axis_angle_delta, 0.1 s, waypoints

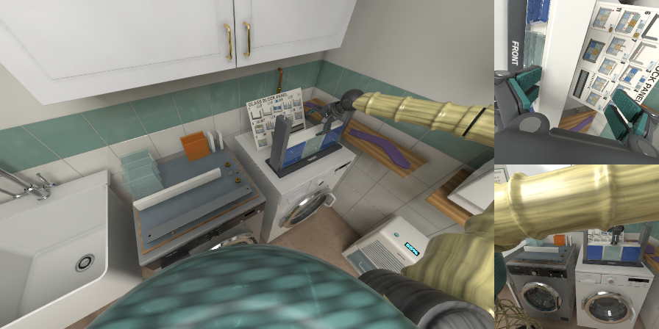R 825 -475 1080, 54 22 -82, 76 30 58, 112. Base. Head -8 48. Camera 129 -13 1593, 66 -9 -75, -14 -99 0

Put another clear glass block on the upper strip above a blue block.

position: -1.3 0.9 2.2; rotation: -0.04 -0.05 1.00 0.7
head: 0.0 -0.1
